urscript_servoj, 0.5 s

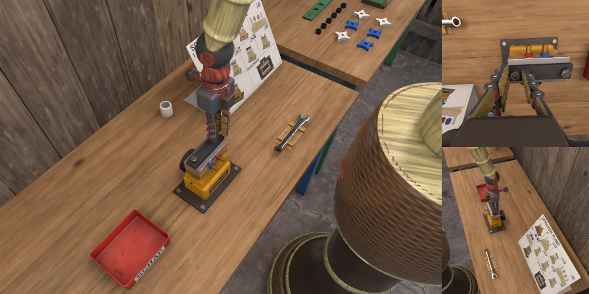R joints 6 34 27 101 0 17 -166, 540 -52 197, 0 0 -100, 34 94 0, 25. Torso joints 452. Camera 354 503 902, 18 -58 -80, -96 -29 0
servoj([0.1037, 0.5998, 0.4668, 1.7692, -0.0029, 0.3010, -2.8953])
rq_move(206)
set_torso([0.452])

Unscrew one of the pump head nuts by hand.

servoj([0.1045, 0.5922, 0.4816, 1.7588, 0.0020, 0.3076, -1.7182])
